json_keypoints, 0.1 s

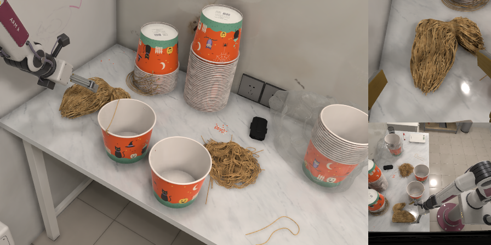R 597 122 136, 66 14 -74, 21 -98 0, 144. Camera -72 -556 842, 68 29 -67, 49 -87 12
{"arm": {"points": [517.9, 105.6, 225.1, 579.9, 202.4, 136.2, 613.9, 42.1, 136.4]}}

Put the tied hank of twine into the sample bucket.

{"arm": {"points": [532.0, 108.3, 200.2, 594.0, 205.1, 111.3, 628.0, 44.7, 111.5]}}
